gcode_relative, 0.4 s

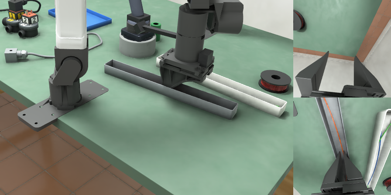R 189 -115 836, -1 2 -100, -15 99 2, 8. L 400 296 959, 6 4 -100, -2 100 4, 75. Camera 590 -696 1264, -52 66 -55, 76 64 5

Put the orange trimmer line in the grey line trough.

T1 G91 G1 X2.5 Y2.0 Z14.5 A0.9 B-0.8 C0.0 S8.5
